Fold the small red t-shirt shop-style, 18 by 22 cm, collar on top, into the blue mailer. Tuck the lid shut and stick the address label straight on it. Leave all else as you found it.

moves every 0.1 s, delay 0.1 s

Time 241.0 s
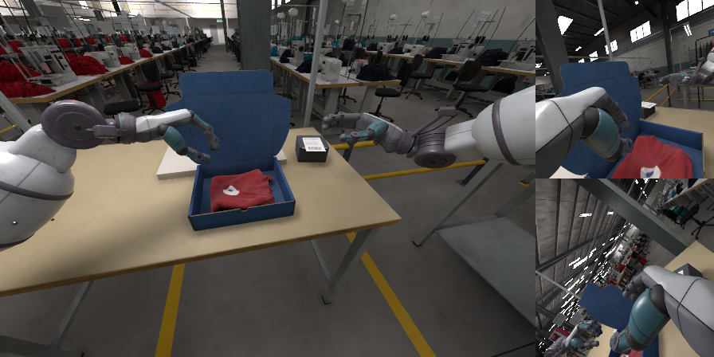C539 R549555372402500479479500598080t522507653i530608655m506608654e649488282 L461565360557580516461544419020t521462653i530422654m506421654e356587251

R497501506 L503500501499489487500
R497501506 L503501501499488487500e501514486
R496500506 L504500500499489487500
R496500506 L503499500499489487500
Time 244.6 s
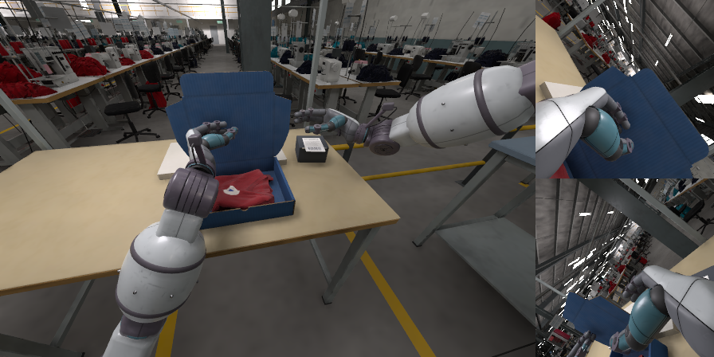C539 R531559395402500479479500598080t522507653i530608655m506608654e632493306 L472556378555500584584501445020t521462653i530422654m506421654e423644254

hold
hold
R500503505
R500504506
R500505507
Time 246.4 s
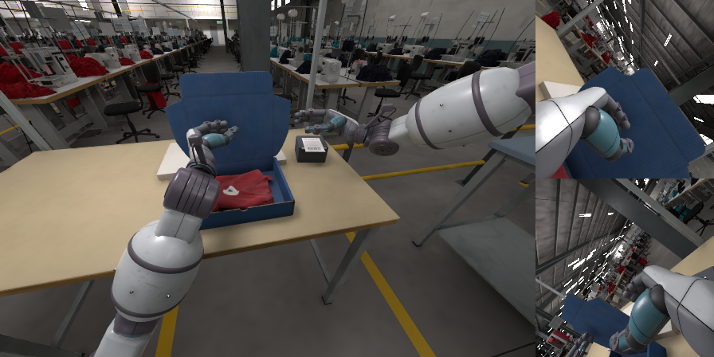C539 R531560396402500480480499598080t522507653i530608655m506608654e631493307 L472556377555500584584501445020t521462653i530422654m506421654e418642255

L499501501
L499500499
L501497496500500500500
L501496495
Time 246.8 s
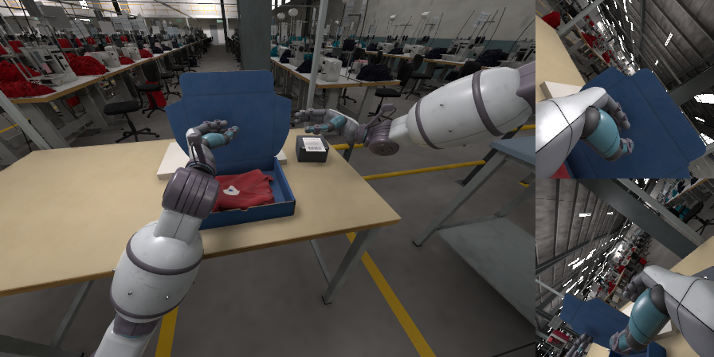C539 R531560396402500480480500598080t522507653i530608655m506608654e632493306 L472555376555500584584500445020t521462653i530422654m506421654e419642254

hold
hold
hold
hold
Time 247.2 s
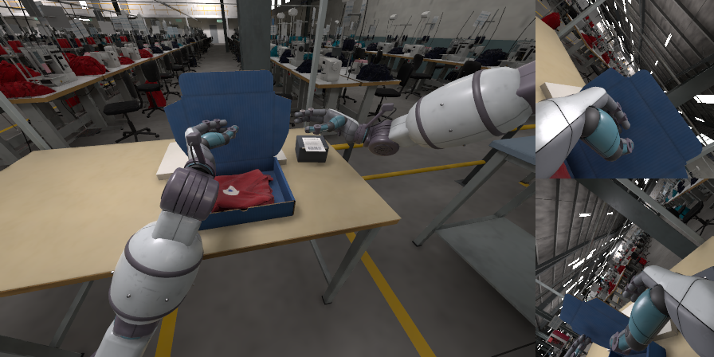C539 R531560396402500480480500598080t522507653i530608655m506608654e632493306 L473554374555500584584501445020t521462653i530422654m506421654e419642254

B497500500
B487500500
B472500500
B462500500
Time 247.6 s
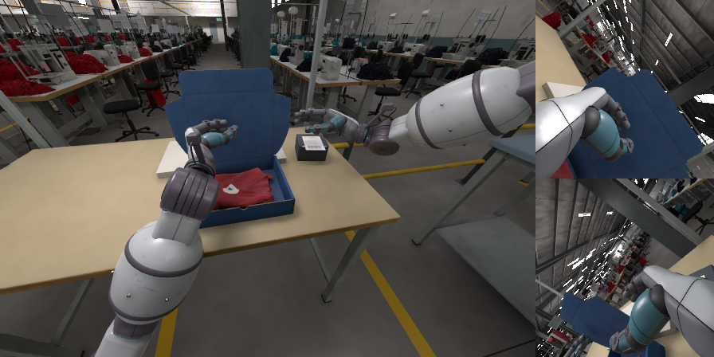C540 R531561396402500480480500598080t522507653i530608655m506608654e632493305 L473555374555500584584500445020t521462653i530422654m506421654e419642253

B464500500
B478500500
hold
hold
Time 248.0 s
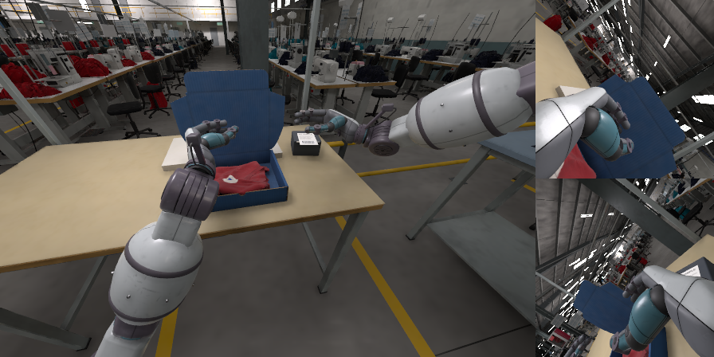C539 R531559396402500480480499598080t522507653i530608655m506608654e631494308 L473553375555499584584501445020t521462653i530422654m506421654e419642256

hold
hold
hold
hold
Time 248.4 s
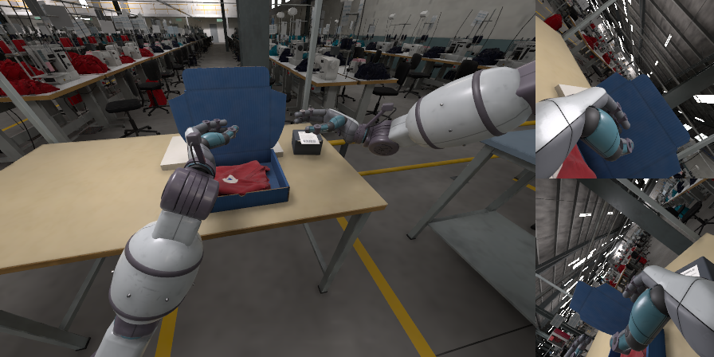C539 R531560396402500480480500598080t522507653i530608655m506608654e632493306 L473554374555500584584501445020t521462653i530422654m506421654e419642254

hold
hold
hold
hold
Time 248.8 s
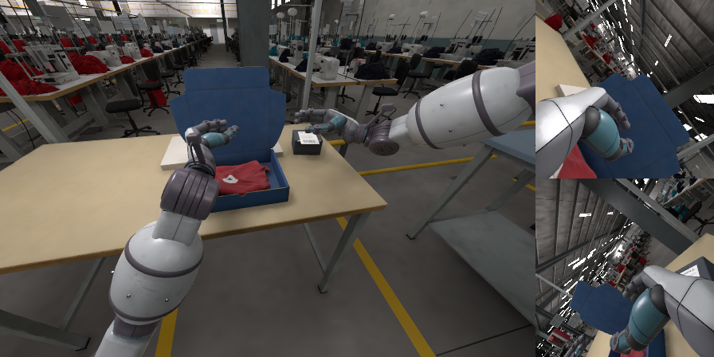C539 R531560396402500480480500598080t522507653i530608655m506608654e632493305 L473555374555500584584501445020t521462653i530422654m506421654e419642253

Le496498501
Le480491504
Le465482507
Le458476509
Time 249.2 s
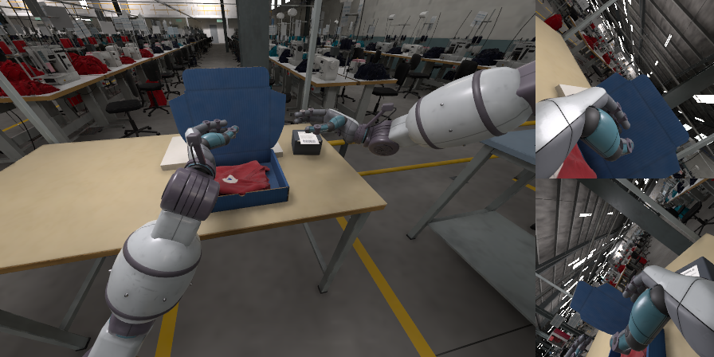C539 R531560396402500480480500598080t522507653i530608655m506608654e632493305 L473554374555500584584501445020t521462653i530422654m506421654e416640254

Le458473510
Le459471510
Le461469510
Le463467510
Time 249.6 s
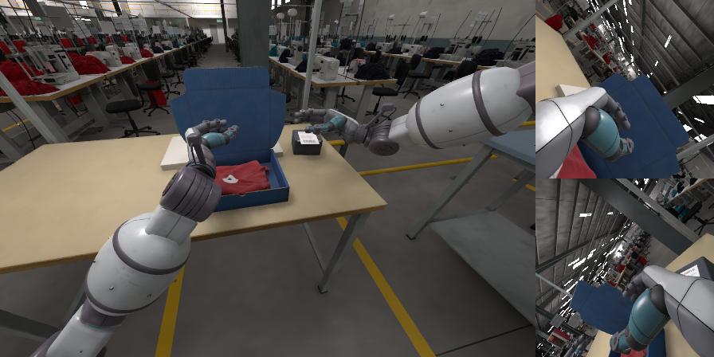C539 R531560396402500480480500598080t522507653i530608655m506608654e632493305 L473554374555499584584501445020t521462653i530422654m506421654e400630258

Le465466510
Le467465510
Le470465510
Le472464510
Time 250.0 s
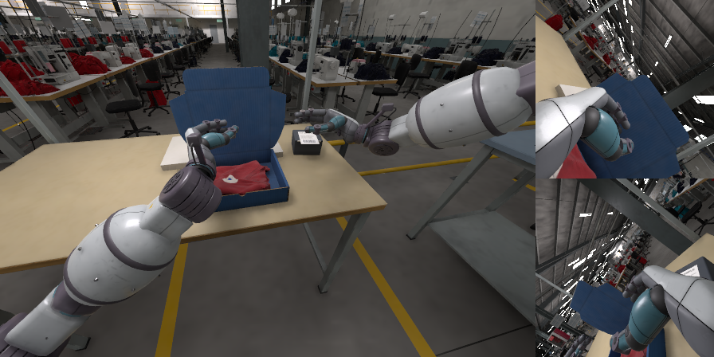C539 R531560396402500480480500598080t522507653i530608655m506608654e632493305 L473554374555499584584501445020t521462653i530422654m506421654e385617262

Le474463509
L499499500e476462509
Le479462509
Le481463509
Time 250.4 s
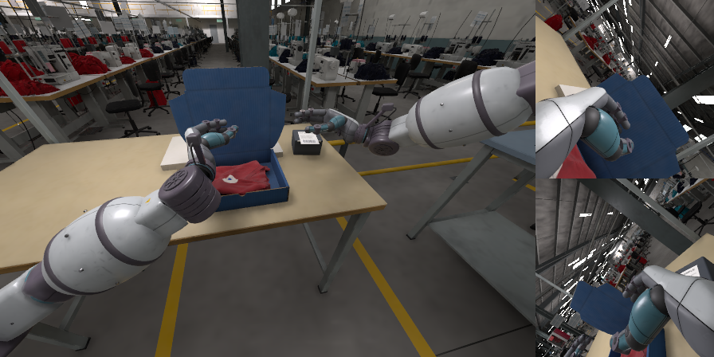C539 R531560396402500480480500598080t522507653i530608655m506608654e632493305 L473554374555499584584501445020t521462653i530422654m506421654e375602265

Le483462509
Le485462508
Le487462508
L500500500499500500500e488462508
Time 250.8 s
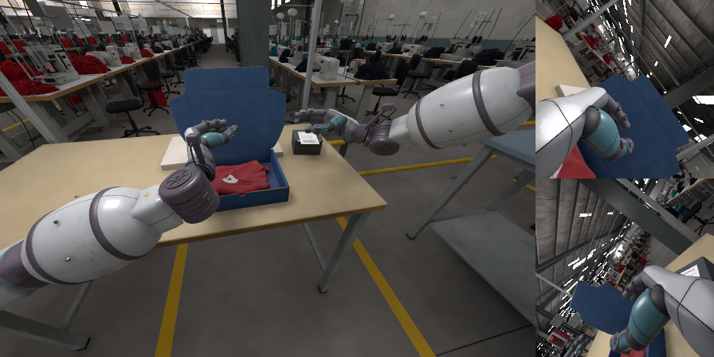C539 R531560396402500480480500598080t522507653i530608655m506608654e632493305 L473554374555499584584501445020t521462653i530422654m506421654e368587269

Le490464508
Le493468507
hold
hold
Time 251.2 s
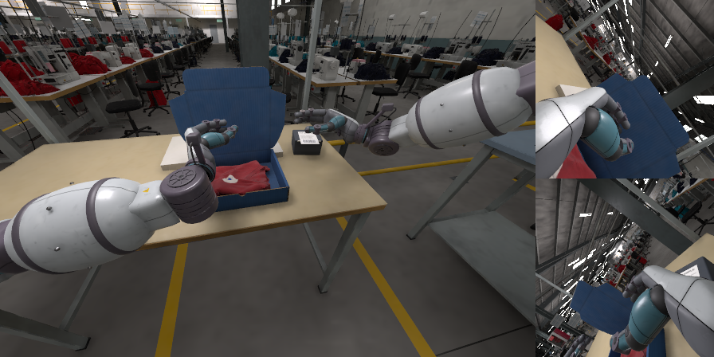C539 R531560396402500480480500598080t522507653i530608655m506608654e632493305 L473554374555499584584501445020t521462653i530422654m506421654e364573272

hold
L499500500
hold
L500500500
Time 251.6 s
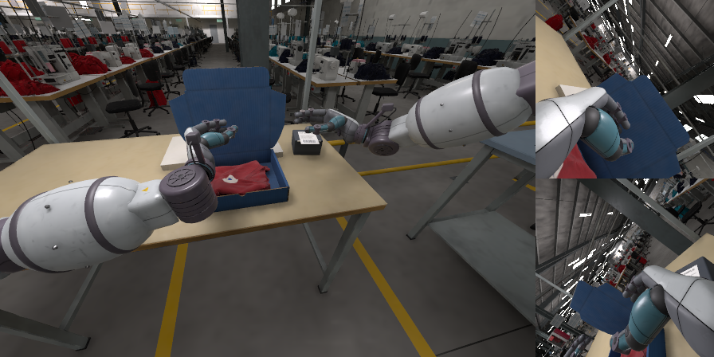C539 R531560396402500480480500598080t522507653i530608655m506608654e632493305 L473554374555500584584501445020t521462653i530422654m506421654e363572272

R500501500
Re499499502 L500501501e501500499
Re499497503 Le501499497
Re498496504 L500501500e502499495
R500501500e498495505 Le502499494
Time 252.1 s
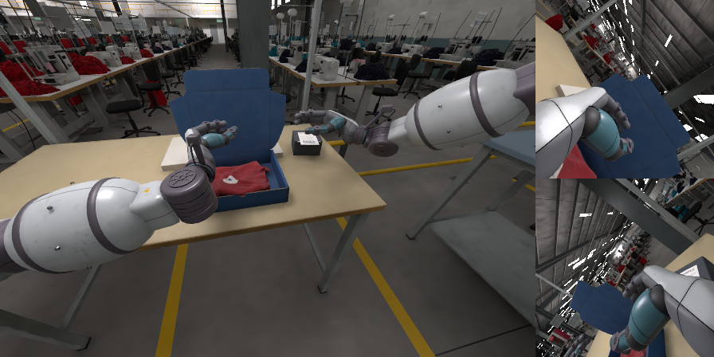C539 R531562396402500480480500598080t522507653i530608655m506608654e631494306 L473556375555500584584501445020t521462653i530422654m506421654e363573272

Re497495505 Le503499493
Re497494505 Le503499492
Re496493506 Le503499491
Re496492507 Le504499490
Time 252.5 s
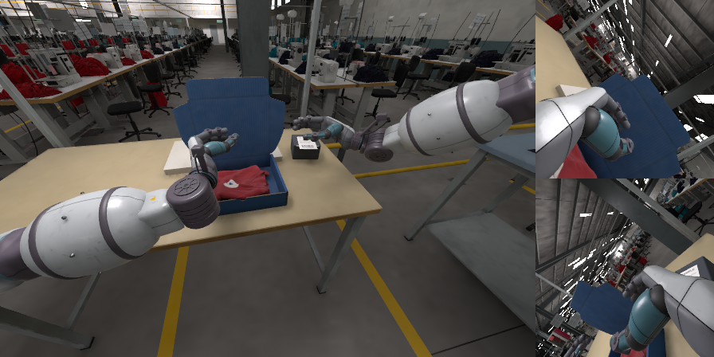C539 R530568398402500480480500598080t522507653i530608655m506608654e630498310 L472562376555500584584501445020t521462653i530422654m506421654e364579271

Re495492507 Le504499490
Re495493506 L500502500e505500490
Re496493506 Le505501489
R500501500e495492506 Le505499488
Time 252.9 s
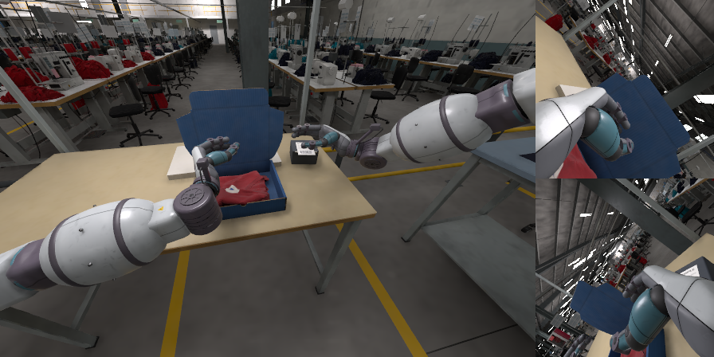C539 R530577400402500480480500598080t522507653i530608655m506608654e628503314 L472571378555500584584501445020t521462653i530422654m506421654e365587269

Re494492507 Le506498488
Re494492506 Le506497488
R500500500e495492506 L500500499e506496488
Re495493505 Le505497489
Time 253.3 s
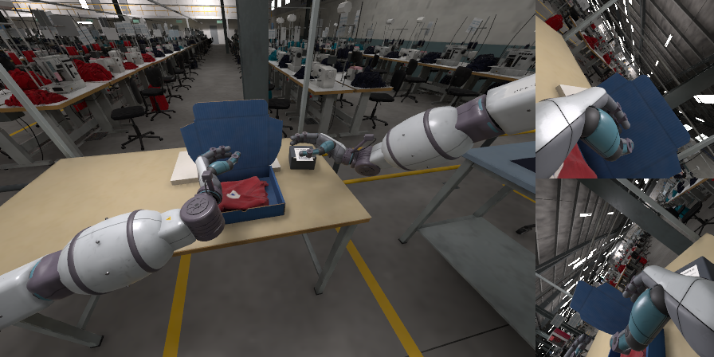C539 R530586402402500480480500598080t522507653i530608655m506608654e625510319 L471581381555500584584501445020t521462653i530422654m506421654e367596266

Re495494504 Le505498490
Re496495503 L500500500e504499492
R500499500e497495502 Le504498494
R500499500e498496501
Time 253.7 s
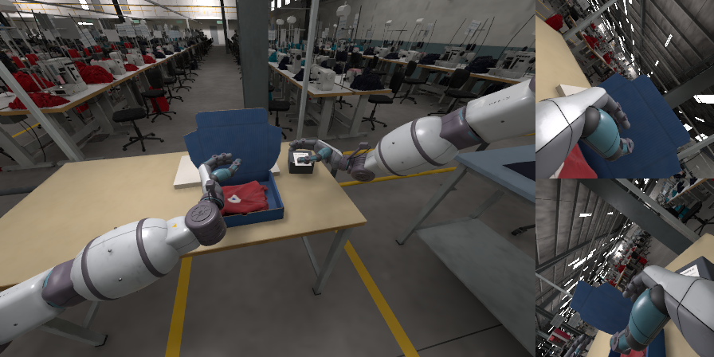C539 R529594404402500480480500598080t522507653i530608655m506608654e622515323 L471588382555500584584501445020t521462653i530422654m506421654e369602264

hold
hold
hold
hold
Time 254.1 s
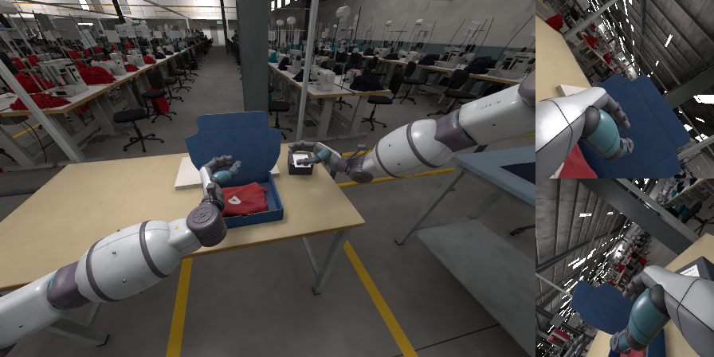C539 R529596405402500480480500598080t522507653i530608655m506608654e622516324 L471591383555500584584501445020t521462653i530422654m506421654e370604263

hold
hold
R498499507e502505500 L500500509e508509499
R497499513e503511501 L501501519e515517499
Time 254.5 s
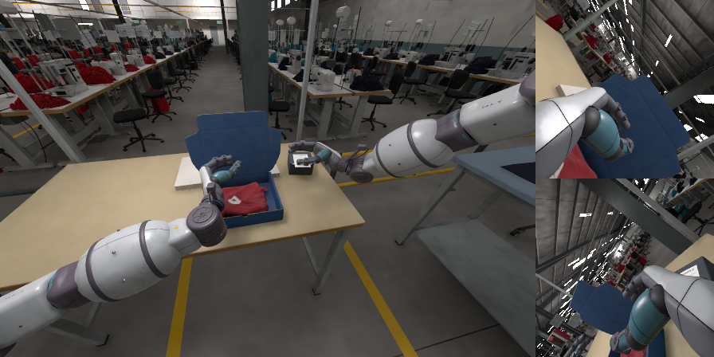C539 R529596405402500480480500598080t522507653i530608655m506608654e622516324 L471590383555500584584501445020t521462653i530422654m506421654e370604264

R496499517e498510504 L501503524e518520501
R496499517 L501503524e518520502
R495498517 L500503522e519521502
R495497516500500500500e495508505 L500501522e521520502
